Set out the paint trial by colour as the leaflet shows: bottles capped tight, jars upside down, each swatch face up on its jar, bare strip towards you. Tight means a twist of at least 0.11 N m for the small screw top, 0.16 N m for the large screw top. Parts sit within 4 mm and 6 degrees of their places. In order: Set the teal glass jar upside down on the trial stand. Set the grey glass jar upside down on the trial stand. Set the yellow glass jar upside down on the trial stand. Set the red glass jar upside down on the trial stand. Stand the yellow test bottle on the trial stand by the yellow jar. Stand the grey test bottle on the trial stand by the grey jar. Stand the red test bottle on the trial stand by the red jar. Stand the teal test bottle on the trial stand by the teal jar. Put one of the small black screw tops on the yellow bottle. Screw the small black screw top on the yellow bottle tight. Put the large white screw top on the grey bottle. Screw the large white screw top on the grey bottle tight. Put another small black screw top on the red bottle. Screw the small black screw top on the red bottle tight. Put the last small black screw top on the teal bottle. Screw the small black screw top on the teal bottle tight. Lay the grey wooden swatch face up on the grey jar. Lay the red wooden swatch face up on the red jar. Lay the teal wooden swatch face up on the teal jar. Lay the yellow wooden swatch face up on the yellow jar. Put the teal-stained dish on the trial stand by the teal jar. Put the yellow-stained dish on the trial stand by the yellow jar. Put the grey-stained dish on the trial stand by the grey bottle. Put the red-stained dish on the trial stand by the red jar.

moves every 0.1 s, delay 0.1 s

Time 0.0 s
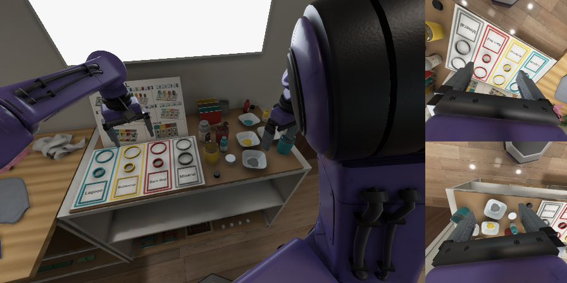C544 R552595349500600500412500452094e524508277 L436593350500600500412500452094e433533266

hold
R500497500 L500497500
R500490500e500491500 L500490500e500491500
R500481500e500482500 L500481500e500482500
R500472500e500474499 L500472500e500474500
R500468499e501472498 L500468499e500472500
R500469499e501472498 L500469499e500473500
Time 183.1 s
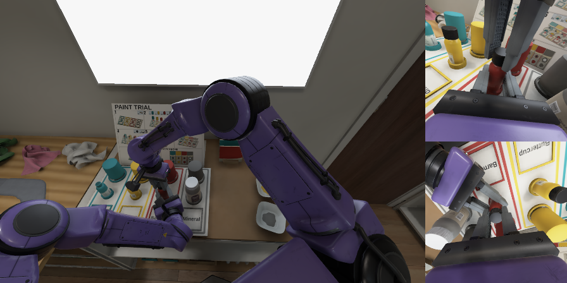C544 R449644336500600500405500532026e508536309 L447654340453524585588500548032e419578275

R500500500500509500500
hold
hold
hold
R500500500500500500513
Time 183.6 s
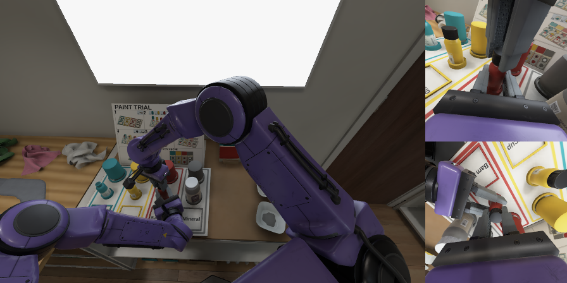C544 R449644336500600500408500540026e507535308 L447654340453524585588500548032e419578275

hold
hold
hold
R501499499500487500500
R501499499500465500500e511504515
R500500499500444500500
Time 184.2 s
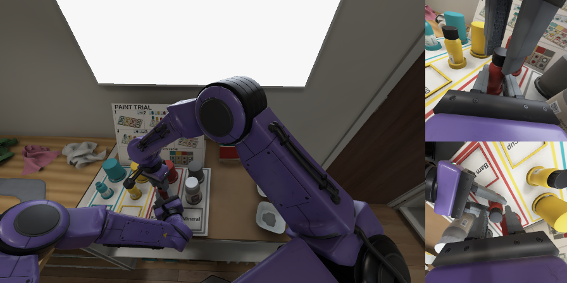C544 R449644336500600500406500534039e508536310 L447654340453524585588500548032e419579275

R500500500500433500500
R500500501500429500500
R500500500500428500500e518514523
R500500500500428500500
R500500500500428500500
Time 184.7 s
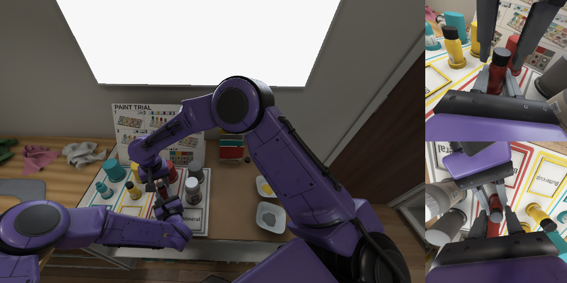C544 R449644336500600500418500442039e515541320 L447654340453524585588500548032e419579275

R500500500500428500500e516518520
R500500500500428500500
R500500500500428500500e515521518
R500500500500429500500
R500500500500429500500e514522515
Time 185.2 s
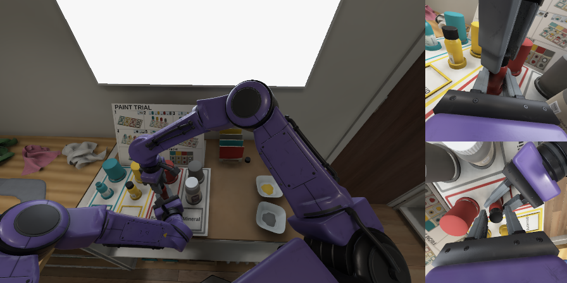C544 R449644336500600500509500400039e522549327 L447654340453524585588500548032e419579275

R501500500501428500500
R501500500501428500500
R500500500500428500500e511522511
R500500500500428500500
R500500500500428500500
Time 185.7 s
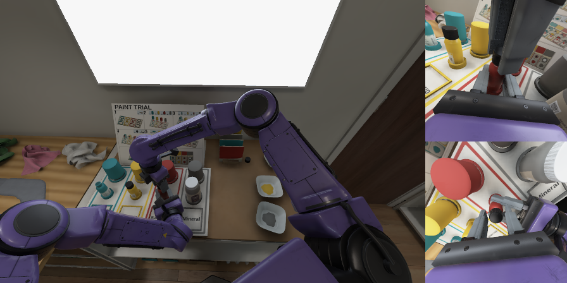C544 R449644336500600500590500457039e526557333 L447654340453524585588500548032e419579275

R500500500500428500500e510522508
R500500499500428500500
R500500500500428500500
R500500500500428500500e505518504
R500500500500428500500
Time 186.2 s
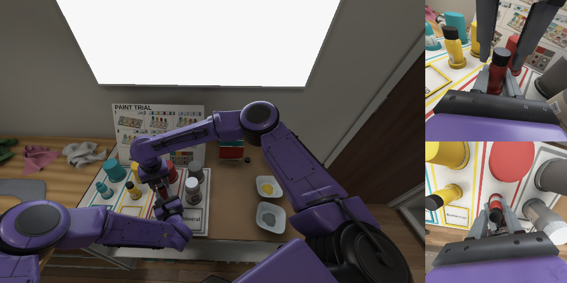C544 R449645336500600500583500556039e529566335 L447654340453524585588500548032e419579275

R500500499500428500500e506519503
R500500500500440500500
R500500500500463500500
R500500500500484500500
hold
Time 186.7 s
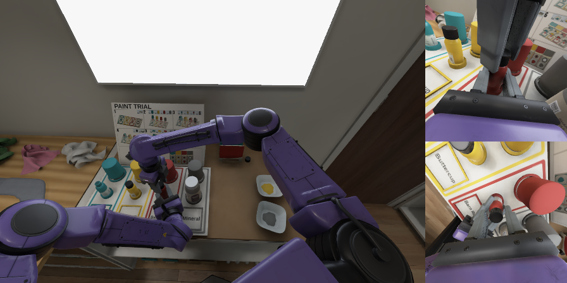C544 R449643336500600500514500599039e531570336 L447653339453524585588500548032e419578275

hold
hold
R500500500500500500480
hold
hold
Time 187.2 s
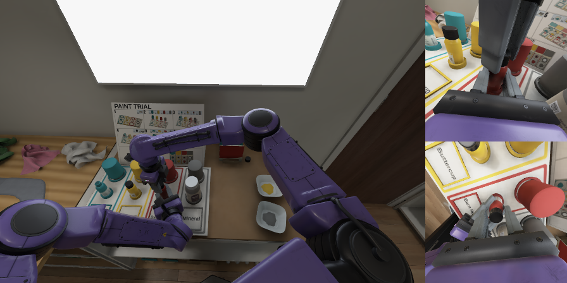C544 R449643336500600500513500599026e531570336 L447653340453524585588500548032e419578275

hold
R500499500500504500500
R500499500500523500500
R500500500500545500490e498488498
R500500500500563500500
R500500500500570500500e496481496
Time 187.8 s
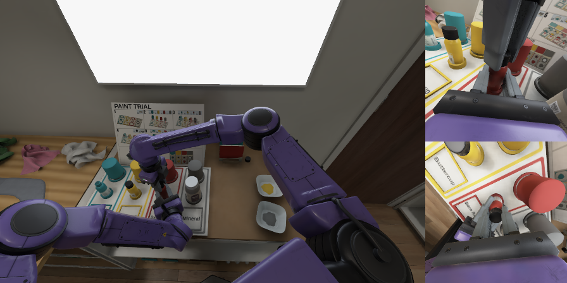C544 R449643336500600500541500591026e530567335 L447653340453524585588500548032e419578275

R500499500500572500500
R500500500500572500500e494481495
R500500500500572500500
R500500500500572500500e492481493
R500500500500572500500
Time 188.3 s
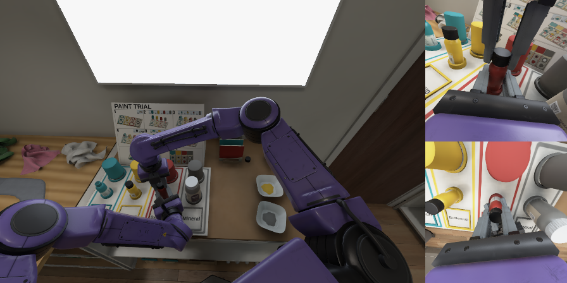C544 R449644336500600500599500511026e527558333 L447653340453524585588500548032e419578275

R500500500500572499500e491481491
R500499500500572499500
R501500500500573499500
R501500500500573500500e488480487
R501500500500572500500
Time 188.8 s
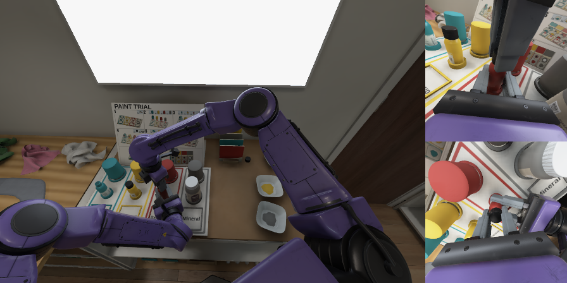C544 R449644336500600500560500420026e523550328 L447653340453525585588500548032e419578275

R500499500500572499500
R500499500500572499500e485482483
R500500500500572499500
R500500499500572500500
R501500499499572500500
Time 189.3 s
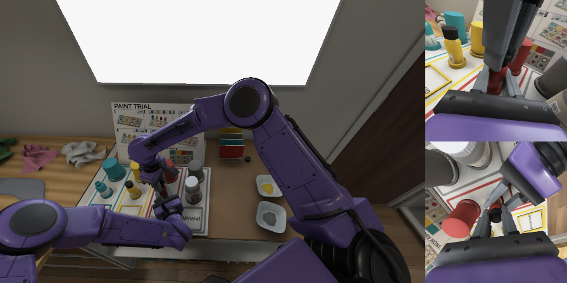C544 R449644336500600500461500408026e517542321 L447653340453525585588500548032e419578275

R501500499499572500500e484486480
R501500499499572500500
R500500500500568500500
R500500500500549500500
hold
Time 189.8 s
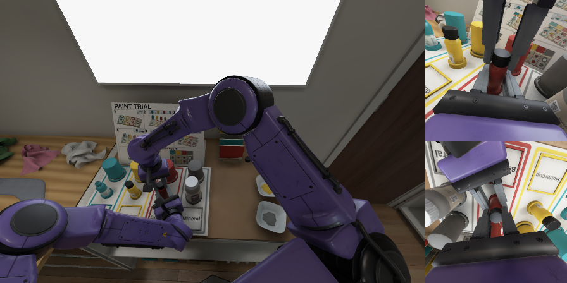C544 R449644336500600500401500485026e510536312 L447653339453524585588500548032e419578275

R500499500500509500500
hold
hold
hold
R500500499499500500513 L500500500500500500525
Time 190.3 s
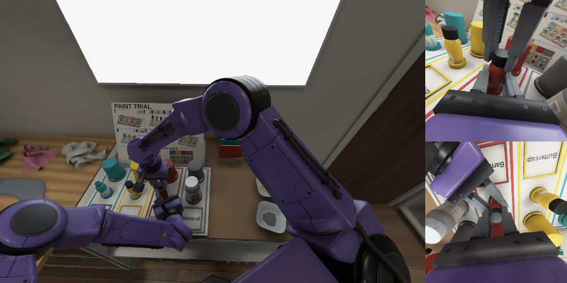C544 R449644336500600500400500499026e509536311 L447653339453524585588500548032e419578275

hold
R500500500
hold
R500495500500497500500 L502499496
R500487500501490500500 L505497489
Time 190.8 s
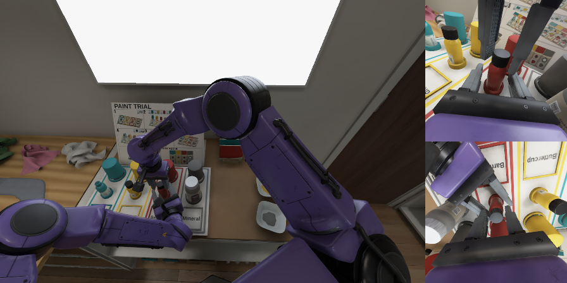C544 R449644336500600500400500499039e510536312 L447653340453524585588500548057e419578275

R500476500501483500500 L510495481
R501466499500480500500e517486503 L513492475
R505457502500485500500e522482502 L514492475
R513453506500496500500 L512493479
R523459513500508500500 L508496486
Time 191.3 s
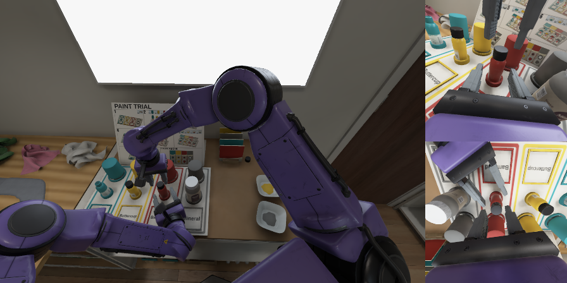C544 R450632337500600500402500478039e517530312 L452651332454524585588500548057e418579275

R533473517500518500500 L504498492
R541487521499523499500
R544496523499525499500
R546499524499525500500
R546500524500525500500e524490501
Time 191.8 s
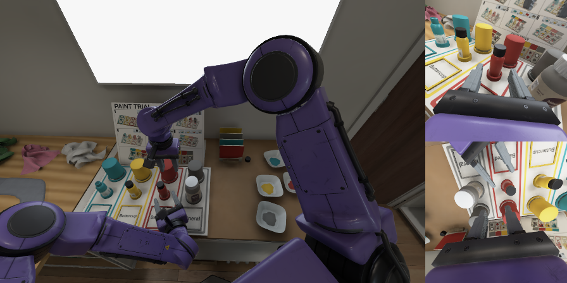C544 R464623344500600500400500504039e527522311 L453650329453524585588500548057e418579275

R546500524500525500518e524491501
R545500523500525499500e522493501
R545500524500525499500
R545500524500525499500
R546500523500525500500
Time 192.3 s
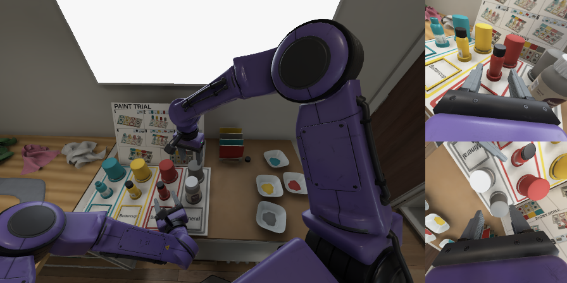C544 R483623355500600500408500540057e537519311 L453650329453524585588500548057e418579275

R546500523500525500500
R546500523500525500500
R545500524500525499500e516498502
R545500524501525499500e516499502
R545500524500525499500
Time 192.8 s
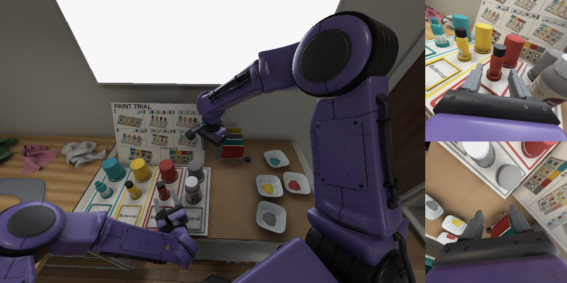C544 R502623365500600500429500570057e544518312 L453650329453524585588500548057e418579275

R545500523500525500500
R545499523500525500500
R546499523501525500500
R545499524501525499500
R545500524500525499500
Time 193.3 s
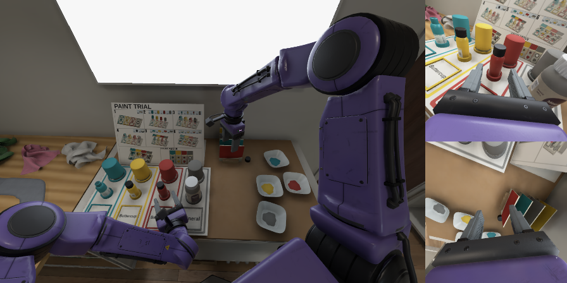C544 R521623375499600500458500591057e549518313 L453650329453524585588500548057e418579275

R545500524500525499500e512507508
R545505523500525500500
R545512523500524500500
R537528518500520500500
R524546513500513499500
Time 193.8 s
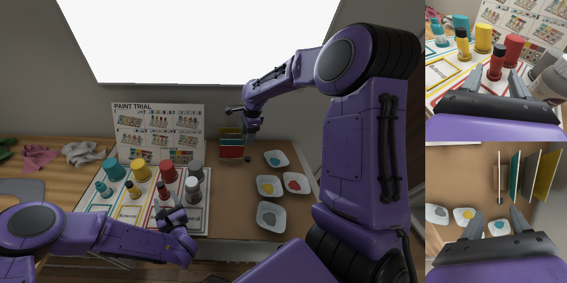C544 R539625385499600500493500600057e554523319 L453650329453524585588500548057e418579275

R511561506500507499500
R504568502
R501562500
R500550499
R499533499
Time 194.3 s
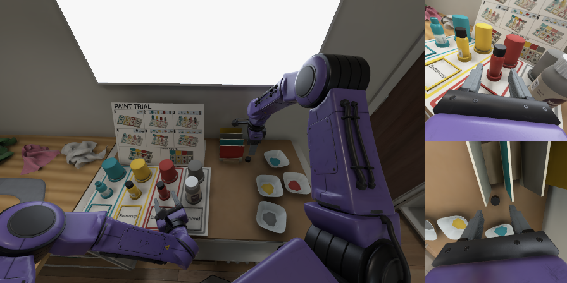C544 R544649387500600499503501600057e552537329 L453650329453524585588500548057e418579275

hold
hold
hold
hold
R500500500
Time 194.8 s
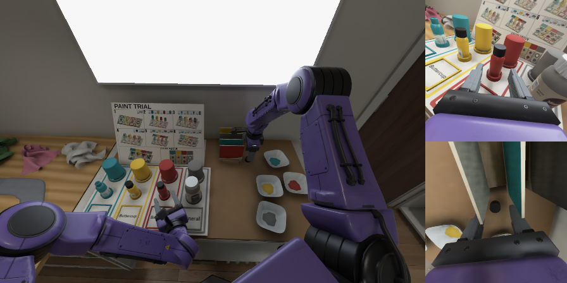C544 R544655387500600500502500600057e551539330 L453650329453524585588500548057e418579275

R500502500e504501501
R499509499
R498518498
R498524498
R499525499
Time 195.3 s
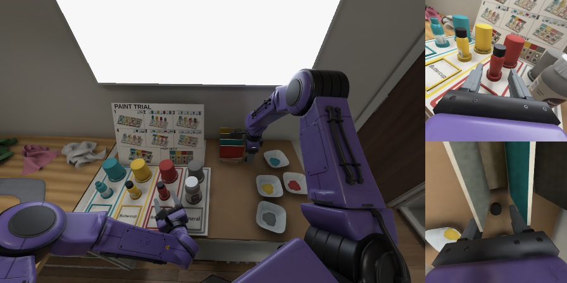C544 R543660387500600499502501600057e551542332 L453650329453524585588500548057e418579275

R500517500
hold
R500502500
hold
R500500500501500500462
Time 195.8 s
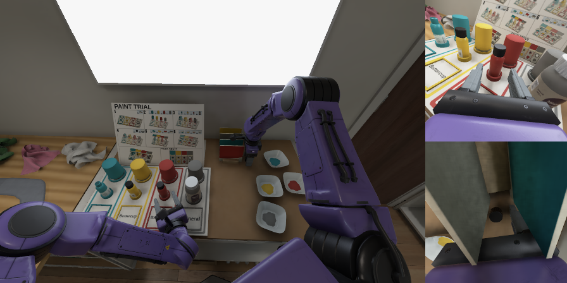C544 R543665387500600500502500600057e551545334 L453650329453524585588500548057e418579275

R500500500
hold
hold
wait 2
R500489500500500500490 L500490500e494497498
R500477499 L500481500
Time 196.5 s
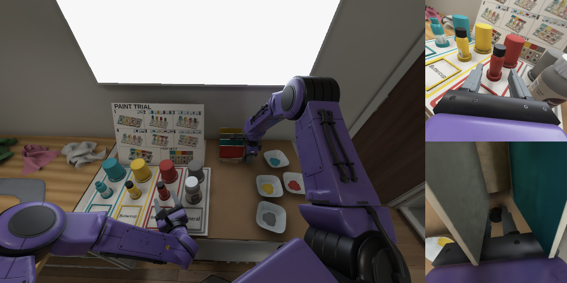C544 R543665387500600500502500600026e551545333 L453650329453524585588500548057e418579275

R503463494 L500474500
R506453488 L500476499
R510448481 L500483499
R512446476499500500500
R514448474e515459465
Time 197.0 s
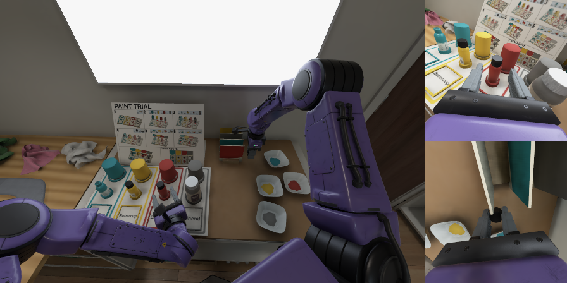C544 R545648383500600501502499600026e554530324 L453641329453524585588500548057e415574274

R513451475e515463465
R511460479 L500500500
R508470484
R505483491
hold
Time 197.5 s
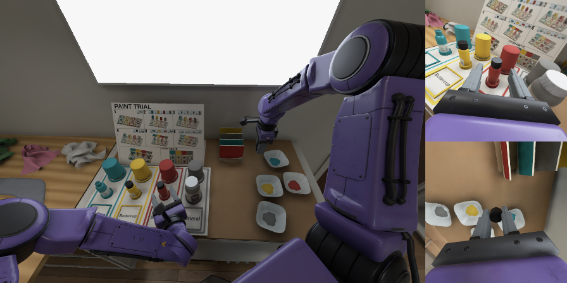C544 R550630374500600500502500600026e558518313 L453641329453524585588500548057e415574274

hold
R500500500
hold
hold
B499500503
B498500512
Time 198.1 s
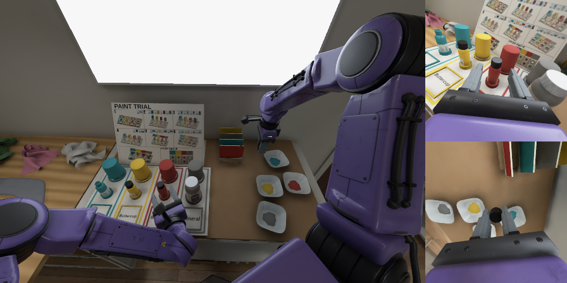C544 R551629374500600500502500600026e558518312 L453641329453524585588500548057e415574274

B496500525
R499499500 L499500499 B493500539
R498499500 B490500552
R498499499 B488499563
R498499499 L499499498 B487499571
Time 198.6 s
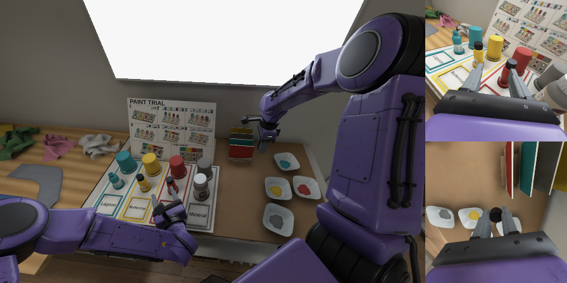C544 R551630374500600500502500600026e556518313 L453641329453524585588500548057e414574271

B486499576
R499500500500499500500 B485499579
L499500500 B485499582
B485499581
B486499577
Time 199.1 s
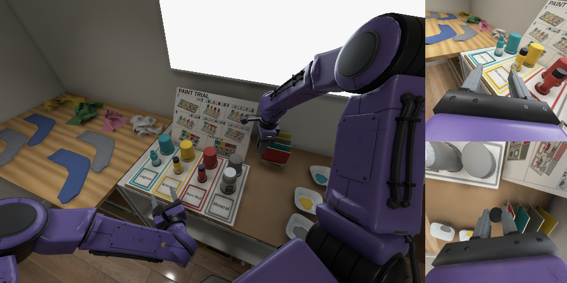C544 R550629374500600500501500600026e556518313 L453641328453524585588500548057e414573270

B487499571
L501500500 B488499563
B490499553
B492500540
R501500500 B495500527
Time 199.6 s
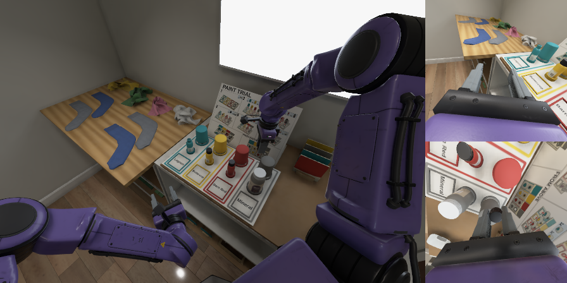C544 R550629374500600500501500600026e557518313 L453641329453524585588500548057e414574272

R502500500 L501500501 B498500514
R503500500500501500500 L502500501 B505500504
B519500500
R500501501 B536500499
B549500500
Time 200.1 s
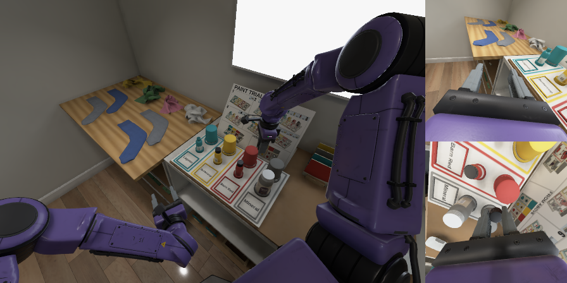C543 R550629375500600501502499600026e556518316 L453641329453524585588500548057e413574278

B553500500
L498502503 B550500500
B539500500
B522500500
B506500495
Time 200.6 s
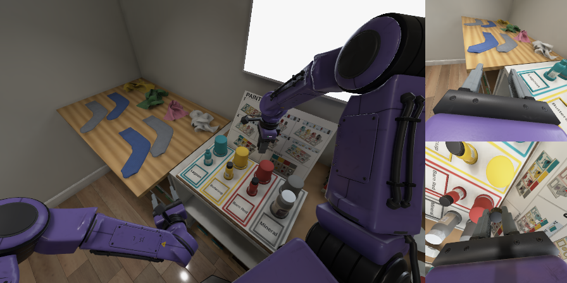C544 R551630373501600499502501600026e559518311 L453642328453525585588500548057e416573273

B499500481
R502498497 L502498497 B499500462
R503500500 B500500445
L502501503 B500500435
R502501501 B500500432
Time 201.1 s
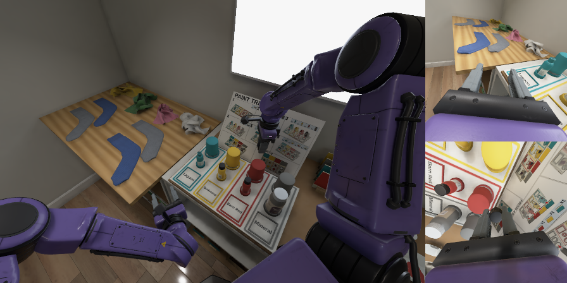C544 R551629374500600500502500600026e561518311 L453641329454524585588500548057e417574276

B500500435
B500500444
B500500459
B500500478
R497500501 L497501501
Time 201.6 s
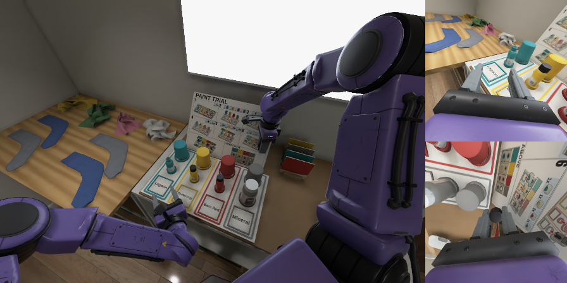C544 R551629374500600500502500600026e558518312 L453641329453524585588500548057e415574274

hold
L498500499
R499500500
hold
hold
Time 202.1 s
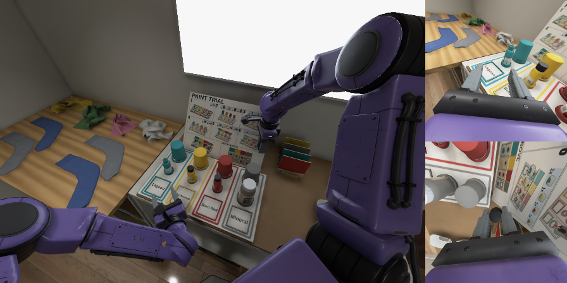C544 R551629374500600500502500600026e558518312 L453641329453524585588500548057e415574274

hold
hold
hold
hold
R498500500500499500500 L500500502
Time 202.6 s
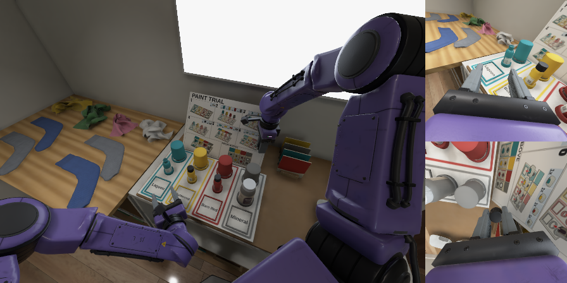C544 R551629374500600500502500600026e558518312 L453641329453524585588500548057e415574274

R488500499500496500500 L499503512500501500500
R474500499500491500500 L498507524500502500504
R456500498500486500500 L497512541500503500500e513496505
R442500497500481500500 L496515553500504500500e516499506
R434501496500479500500 L495517560500505500500e519503507
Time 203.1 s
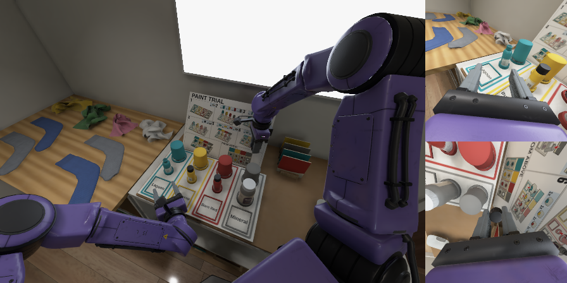C544 R539629373501600500488500599026e553518313 L452644340455524586589500546061e419572275

R430501496500477501500 L496516559500506500500e518505507
R430501496500477501500 L497514548
R429500496500477501500 L498510536499504500500
R430500496500477501500 L499506520
R429500496500477500500 L500502509
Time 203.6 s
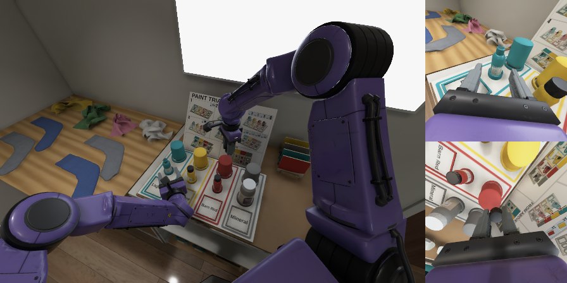C544 R510630371500600500457500590026e540521315 L451650359460524589591501541061e426575277

R429500496500477501500e471516508 L500501502500501499500
R429500496500477501500e471519508
R430501496500477501500e471521508
R431501496500477501500e468524507
R430501496500477500500e466527506 L500499500
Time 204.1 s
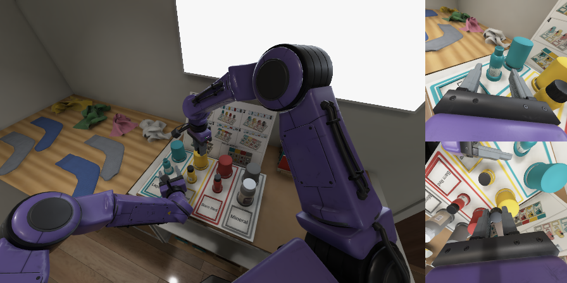C544 R480630369500600500429500571026e527529318 L451650360461524589592500540061e426575277

R430500496500477500500
R431500496500478500500
R436500497500479501500
R447501497500483501500
R461500498500483501500
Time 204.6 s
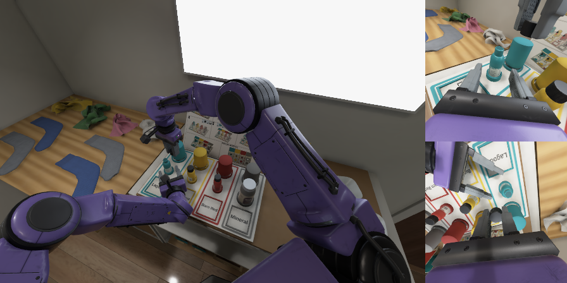C544 R453630368501600499411501546026e513543319 L451650360461524589592500540061e426575277

R478500499501469501500
R490500500501451501500
R498500500500436501500
R500500500500430500500
R501500500500429500500e511507512
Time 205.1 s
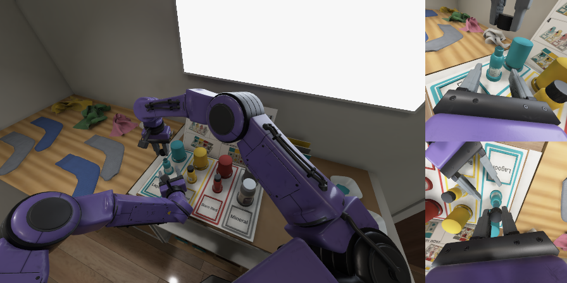C544 R447630367500600500402500480026e512548321 L451650360461524589592500540061e426575278

R500500500500428500500
R500499500500428500500
R500500500500428500500
R501500500500428500500
R500500500500428500500e510511510
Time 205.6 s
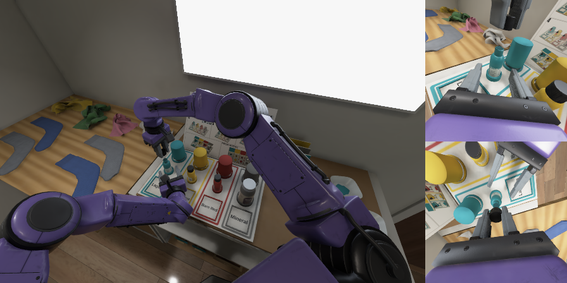C544 R447630367500600500468500405026e516551325 L451650360461524589592500540061e426575277

R500500500500428500500
R500500500501428500500
R500500500501428500500
R500501500500432500500
R500507500500451500500e505513506
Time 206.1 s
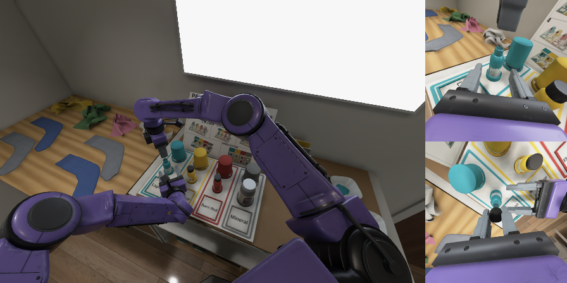C544 R447631367500600500565500424026e519555329 L451650360461524589592500540061e426575277

R500514500
R500518499
R500516500
R500511500
hold
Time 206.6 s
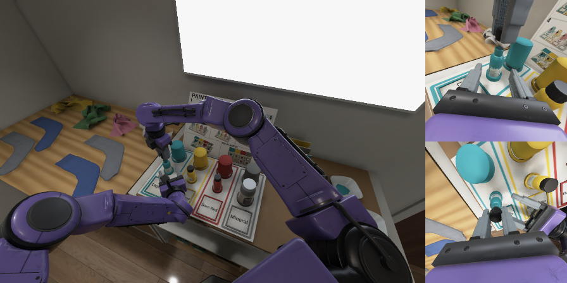C544 R447636367500600500580500440026e519559330 L451650360461524589592500540061e426575277

hold
R500500500500499500500
hold
hold
hold
L497502506
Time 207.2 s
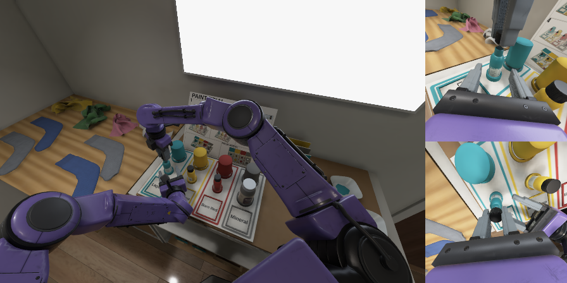C544 R447637367500600500581500441026e519560330 L451650360461524589592500540061e426575277

L494504514
L491506521
L490506524
L491506523
L492505520
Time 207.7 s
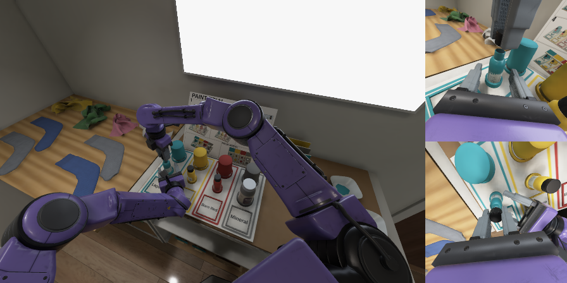C544 R447637367500600500581500441026e519560330 L447652367461524589592500540061e428577278

L495503513
L497501506
hold
hold
L500500500500500500464
